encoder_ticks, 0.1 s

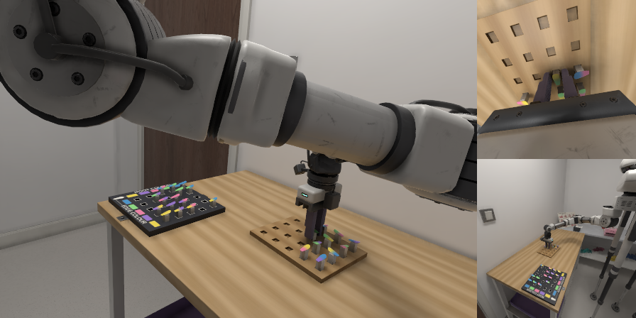R joints 39 79 -100 96 -102 82 -30, 751 90 31, 1 -1 -100, 100 -3 1, 22. Torso joints 688. Base. Camera 163 -272 382, 64 72 -27, 76 -64 9
2490,2949,912,3138,883,2978,1711,22,688,0,0,2048

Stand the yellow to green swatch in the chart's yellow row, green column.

2491,2949,912,3138,883,2978,1711,9,688,0,0,2048
